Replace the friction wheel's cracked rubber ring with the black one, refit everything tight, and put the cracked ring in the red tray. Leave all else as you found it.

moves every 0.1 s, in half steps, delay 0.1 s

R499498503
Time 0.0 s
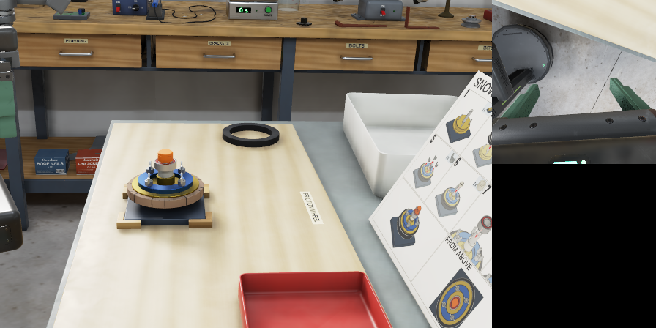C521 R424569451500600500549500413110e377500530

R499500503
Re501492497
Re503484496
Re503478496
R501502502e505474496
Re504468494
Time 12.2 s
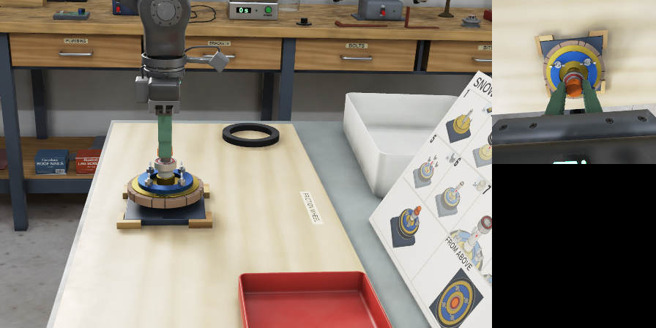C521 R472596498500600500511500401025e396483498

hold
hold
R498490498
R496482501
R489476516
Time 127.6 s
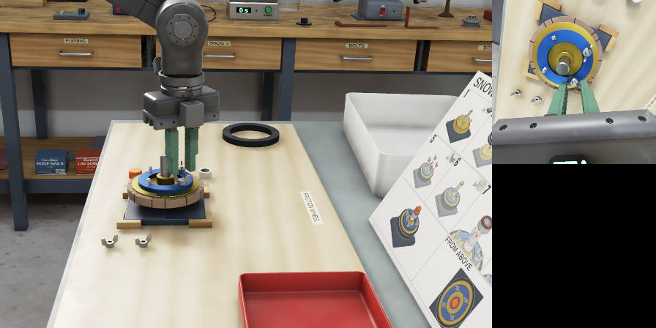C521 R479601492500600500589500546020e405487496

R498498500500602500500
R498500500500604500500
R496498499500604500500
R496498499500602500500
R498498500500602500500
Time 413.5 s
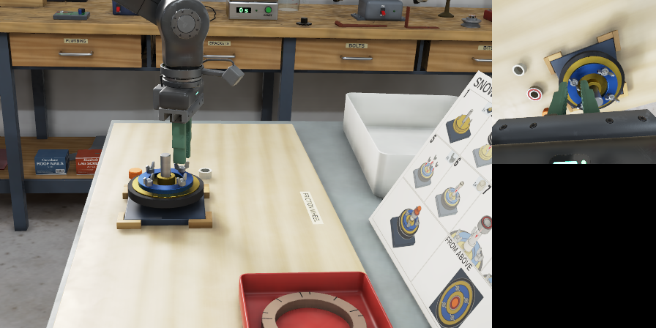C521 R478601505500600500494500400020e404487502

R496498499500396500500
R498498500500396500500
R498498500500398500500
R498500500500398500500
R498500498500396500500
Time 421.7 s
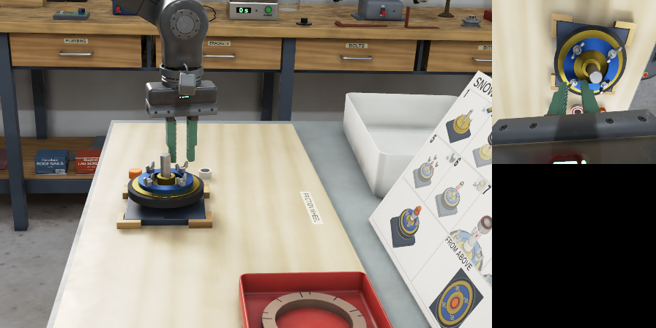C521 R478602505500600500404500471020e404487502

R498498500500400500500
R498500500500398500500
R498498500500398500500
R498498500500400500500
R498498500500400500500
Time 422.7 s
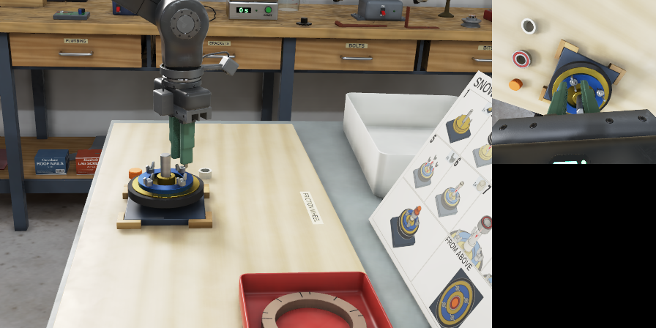C521 R478601505500600500559500419020e404487502

R498498500500422500500
R496498499500462500500
hold
hold
hold
R498514500
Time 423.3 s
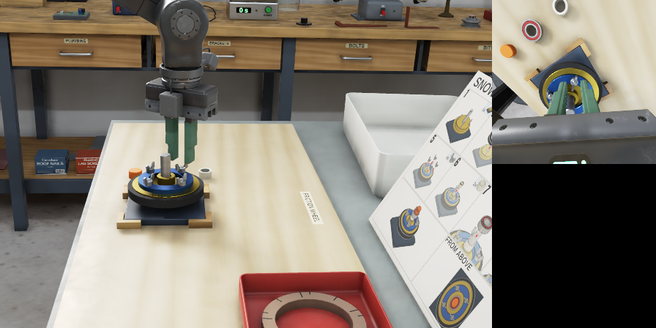C521 R478602505500600500592500462020e404487502

R500526500500498498500
R500524500
R498512500500498500500
R496504499
hold
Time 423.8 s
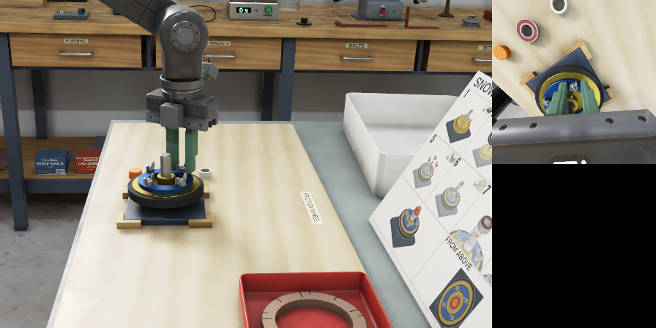C521 R478606505500600500593500463020e407488502

R498500500500500500480
hold
hold
R498498500
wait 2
R498498500500508500500
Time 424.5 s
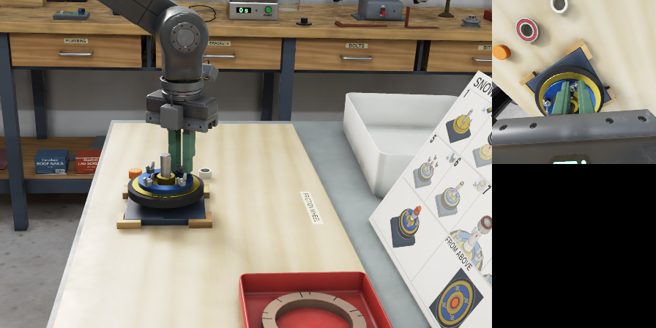C521 R478607505500600500593500463011e407488503

R498498500500544500500
R498498500500582500500
R498498500500598500500
R498498500500602500500
R498498500500604500500
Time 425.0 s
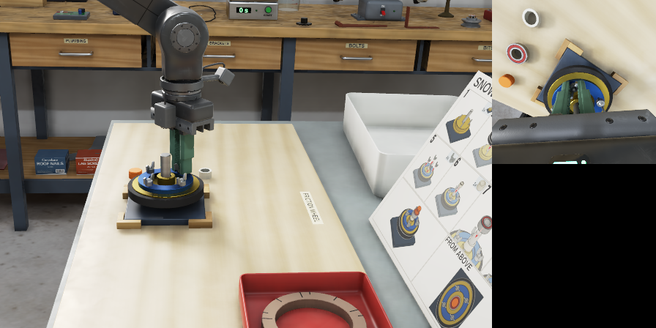C521 R478607505500600500563500422011e407488502

R498498500500602500500
R498498500500602500500
R498498500500604500500
R498498500500604500500
R498498500500602500500
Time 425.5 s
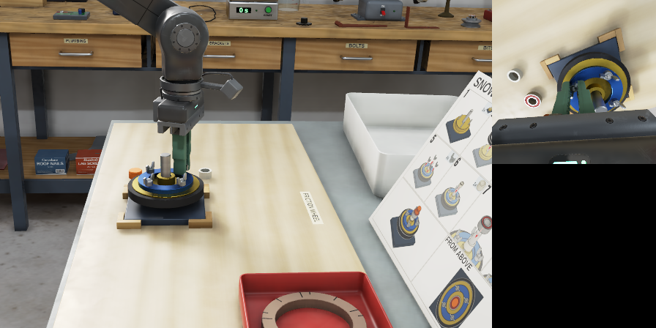C521 R478607505500600500471500404011e407488502

R498498500500602500500
R498498500500602500500
R498498500500602500500
R498498500500604500500
R498498500500604500500
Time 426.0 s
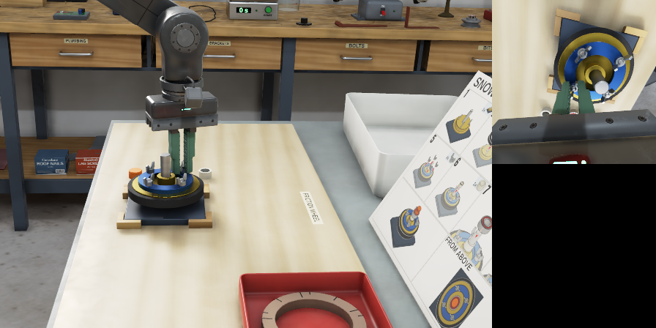C521 R478607505500600500405500470011e407488502

R498498500500602500500
R498498500500602500500
R498498500500602500500
R498498500500604500500
R498498500500596500510
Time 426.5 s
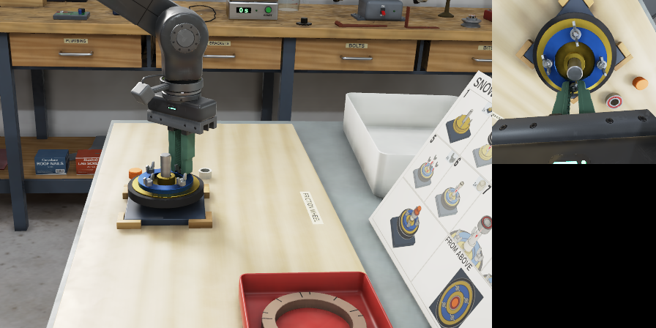C521 R478607505500600500421500562011e407488502

R498498500500560500509
hold
hold
hold
hold
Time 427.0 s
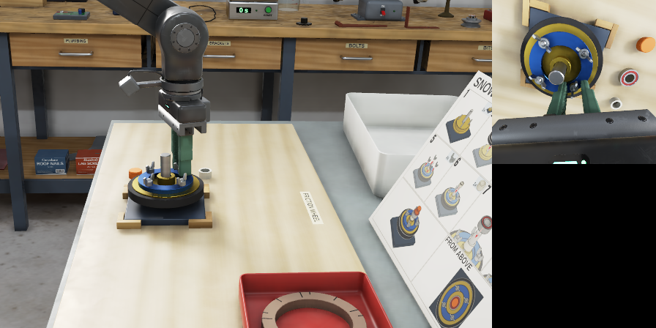C521 R478607505500600500457500590020e407488502

R498496500
R498480500500492500500
R498464500500480500500
R498472500500448500500
R498490500500414500500
R500500500500400500500
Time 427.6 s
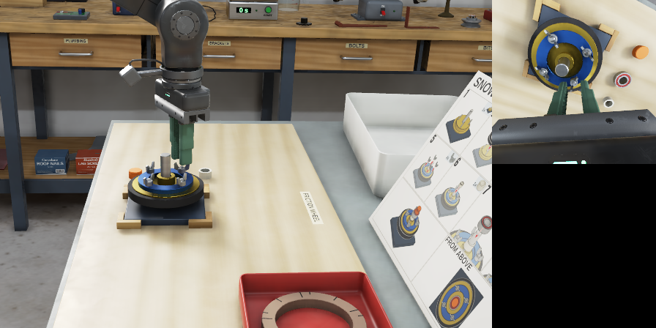C521 R478602505500600500440500580020e404487502

R498498500500398500500
R498498500502396500500
R496498499502396500500
R498500500500398500500
R498498500500398500500
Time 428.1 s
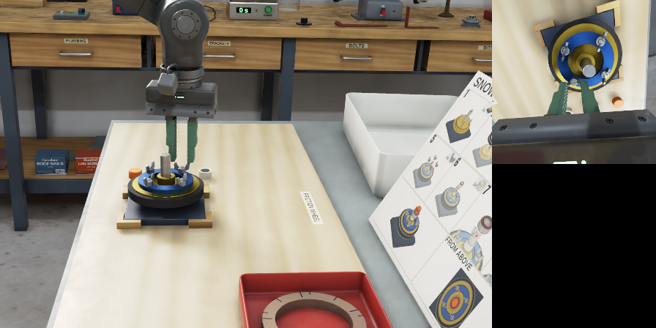C521 R478602505500600500400500496020e404487502

R498498500500398500500
R498498498500398500500
R498500500500398500500
R498500500500398500500
R496498499500396500500
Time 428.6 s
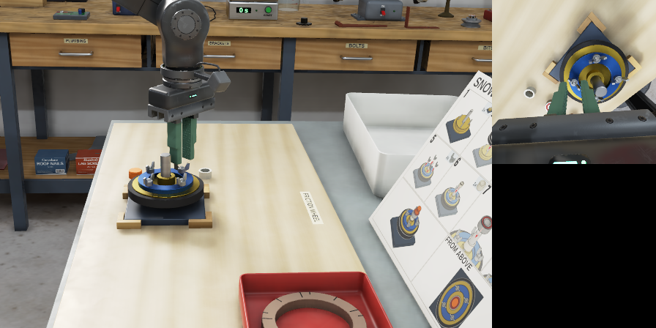C521 R478602505500600500446500416020e404487502

R498498500500396500500
R498498500500398500500
R498498500500398500500
R498498500500398500500
R498498500500398500500
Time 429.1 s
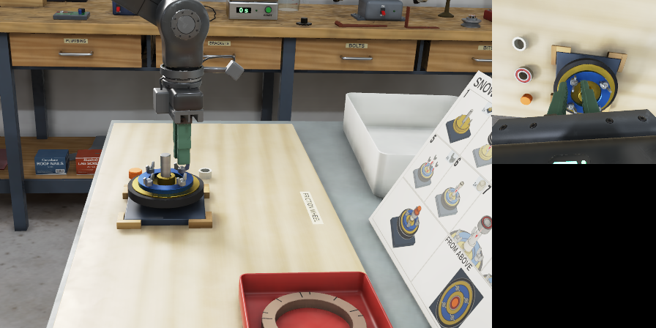C521 R478602505500600500540500408020e404487502

R498500500500396500500
R498500500500396500500
R498498500500398500500
R498498500500398498500
R498498500500398498500
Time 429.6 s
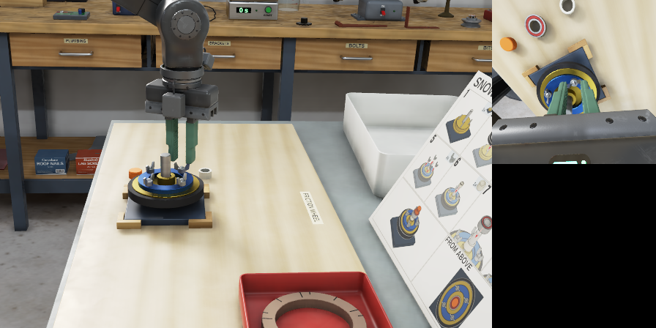C521 R478602505500600500598500481020e404487502

R498498498500398500500
R498498500500398500500
R498498500500398500500
R496498499500396500500
R498498500500404500500
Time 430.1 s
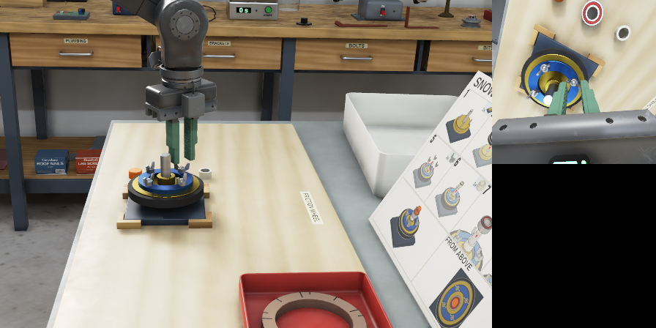C521 R478602505500600500578500563020e404487502

R498498500500440500500
hold
hold
hold
hold
R498514500
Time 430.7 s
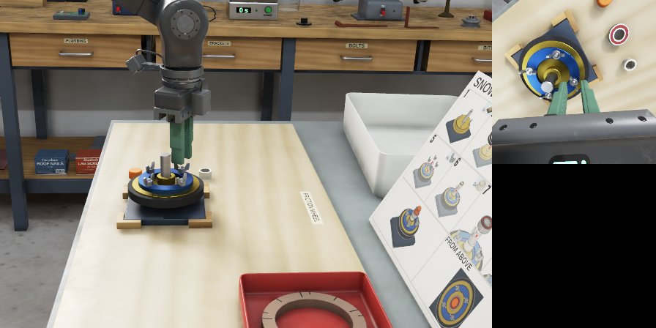C521 R478602505500600500532500595020e404487502

R496528499
R496524499
R498512500
R498504500
hold
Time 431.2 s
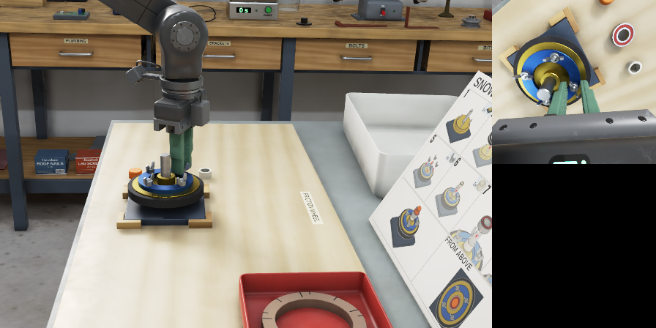C521 R478606505500600500532500595020e406488502

R498500500500500500480
hold
hold
hold
R498498500500508500500
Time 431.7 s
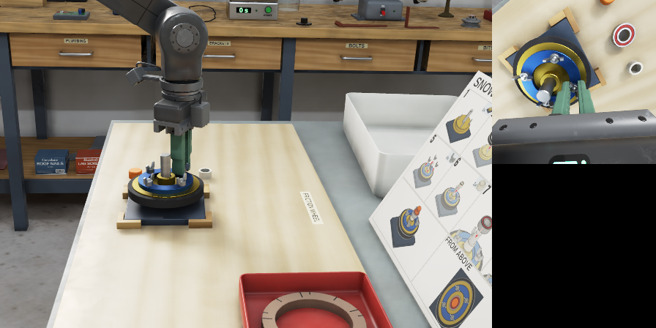C521 R478607505500600500532500595011e407488503

R498498500500544500500
R498498500500584500500
R498498498500602500500
R498498498500606498500
R498498498500606500500
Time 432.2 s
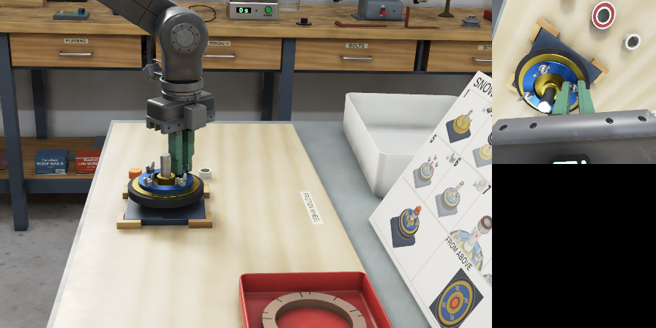C521 R478607505500600500576500566011e407488503

R498498498500606500500
R498498498500606500500
R496498497500606500500
R496498497500604500500
R496498497500604500500
